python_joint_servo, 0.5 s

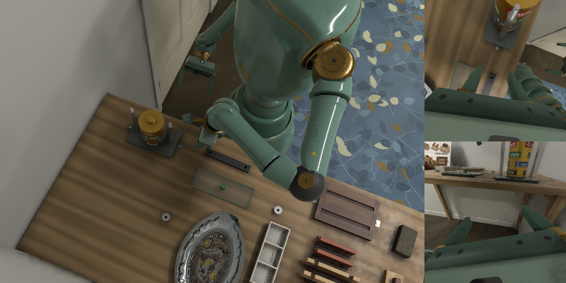R joints -26 13 -8 95 133 -51 52, 291 -110 768, 63 76 -13, 76 -59 26, 110. L joints 79 51 -91 129 -143 85 13, 401 148 935, 21 -21 -96, -68 -74 1, 56. Torso joints 354. Base. Camera 660 576 2083, -23 -32 -92, -88 47 6
right.servo_j([-0.454, 0.228, -0.142, 1.653, 2.320, -0.887, 0.916])
right.gripper.move(0.110)
left.servo_j([1.371, 0.888, -1.590, 2.244, -2.493, 1.479, 0.235])
left.gripper.move(0.056)
torso.move(0.354)
base.move(0.000, 0.000, 0.000)

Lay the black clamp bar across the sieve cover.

right.servo_j([-0.453, 0.228, -0.142, 1.652, 2.319, -0.885, 0.916])
left.servo_j([1.215, 1.167, -1.695, 2.363, -2.566, 1.288, 0.074])
